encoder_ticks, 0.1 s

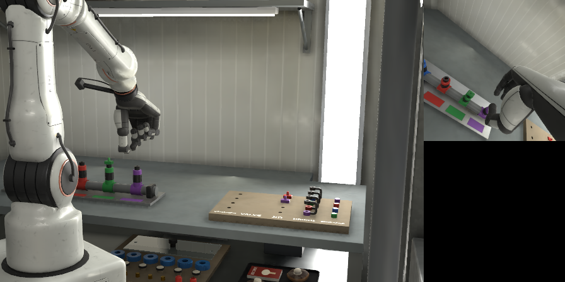R joints -31 -8 126 -7 29 -8, 480 280 135, -1 0 -100, 85 52 0, 13, tips 25 42 155, 25 91 156, 9 62 106, -14 57 94, -30 55 85. Torso joints 459. Base. Camera -445 -993 472, 69 70 -19, 71 -70 1
1695,1959,3479,1973,2381,1954,13,25,42,155,25,91,156,9,62,106,-14,57,94,-30,55,85,459,0,0,2048

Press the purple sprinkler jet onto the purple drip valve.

1789,1976,3469,2154,2395,1673,13,25,42,155,24,91,156,9,62,106,-14,57,94,-30,56,85,459,0,0,2048
